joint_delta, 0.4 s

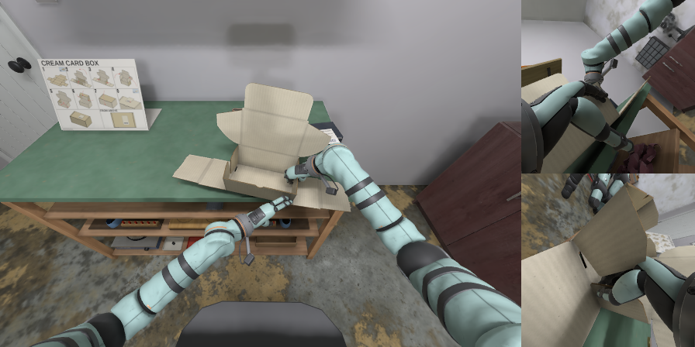R joints 39 26 -23 88 79 -82 -36, 546 -108 856, 35 -4 -94, 10 100 -1, 0, tips 13 30 104, 20 41 104, 5 40 104. L joints 14 19 -41 107 40 -19 -11, 416 -54 863, 44 -58 -69, -41 55 -72, 81, tips 13 10 103, 18 -89 104, 6 -85 106. Torso joints 266. Base. Head 1 44. Camera 126 1 1390, 65 1 -76, 1 -100 0

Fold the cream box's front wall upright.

R441475501573341565522500t502518493i497491496m500495497 L507491504486500497504499t500500500i501499500m493476494 B500500500
